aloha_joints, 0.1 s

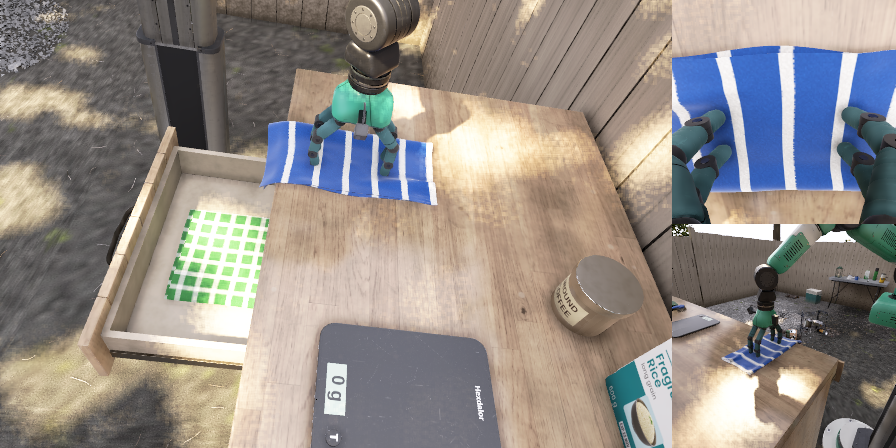R joints -49 60 76 0 44 140, 453 444 309, 0 0 -100, -2 -100 0, 103, tips 19 -60 146, 18 60 147, -18 60 147, -18 -60 147. Torso joints 914. Camera 1038 372 863, -62 8 -78, -5 99 14
[-0.848, 1.049, 1.319, -0.003, 0.772, 2.438, 0.82, 0.019, -0.060, 0.146, 0.018, 0.060, 0.147, -0.018, 0.060, 0.147, -0.018, -0.060, 0.147, 0.914]

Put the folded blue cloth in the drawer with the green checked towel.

[-0.847, 1.050, 1.323, -0.002, 0.767, 2.440, 0.82, 0.019, -0.060, 0.146, 0.018, 0.061, 0.146, -0.018, 0.060, 0.147, -0.018, -0.059, 0.146, 0.914]
